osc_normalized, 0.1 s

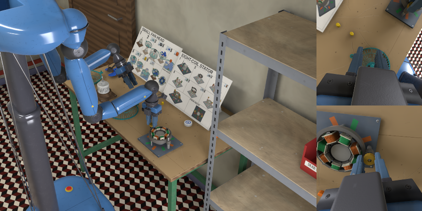R 438 -271 84, 0 0 -100, -27 96 0, 27. L 495 -19 177, 20 -51 -84, -93 -36 0, 30. Base. Camera -590 -1649 1403, 50 65 -57, 79 -61 0

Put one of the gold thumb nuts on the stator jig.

[0.000, 0.000, 0.000, 0.004, -0.003, 0.067, 0.11, 0.000, 0.000, 0.000, 0.000, 0.000, 0.000, 0.37, 0.000, 0.000, 0.000]
